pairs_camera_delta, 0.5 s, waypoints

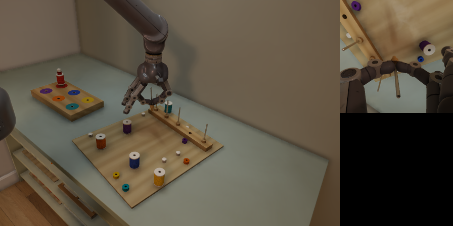R -72 -36 940, -8 84 54, -96 8 -27, 0, tips 0 -15 157, 30 99 175, 0 9 160, -30 99 175. Base. Camera 606, 8 -84 -53

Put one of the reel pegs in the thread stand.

position x=-188 y=-28 z=+37 rotation rx=+0.0 ry=-3.3 rz=-2.2 grip=+1 thumb thumb_x=+0 thumb_y=+4 thumb_z=-2 index index_x=+0 index_y=+0 index_z=+0 middle middle_x=+0 middle_y=-7 middle_z=-4 ring ring_x=+0 ring_y=+0 ring_z=+0 | base forward=+0 left=+0 turn_left=+0.0
